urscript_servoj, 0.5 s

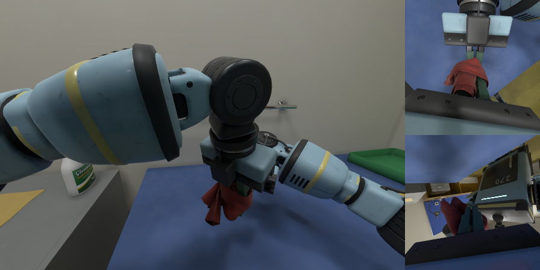R joints 121 34 -70 77 -26 102 100, 488 -115 145, -71 63 -31, -66 -75 0, 4. L joints 152 1 -82 84 101 -88 -146, 492 -114 175, 23 -20 -95, -78 -62 -6, 12. Torso joints 214. Base. Head -8 18. Camera 265 -13 375, 94 -13 -31, -14 -99 0
servoj([2.1088, 0.6013, -1.2220, 1.3402, -0.4473, 1.7797, 1.7531]) # right
rq_move(245) # right
servoj([2.6556, 0.0096, -1.4267, 1.4645, 1.7544, -1.5326, -2.5413]) # left
rq_move(227) # left
set_torso([0.214])
set_base([0.000, 0.000, 0.0000])
set_head([-0.1398, 0.3146])

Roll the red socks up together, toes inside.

servoj([2.1099, 0.6003, -1.2221, 1.3424, -0.4471, 1.7787, 1.7551]) # right
rq_move(246) # right
servoj([2.6617, 0.0118, -1.4165, 1.4612, 1.7550, -1.5452, -2.5406]) # left
rq_move(225) # left
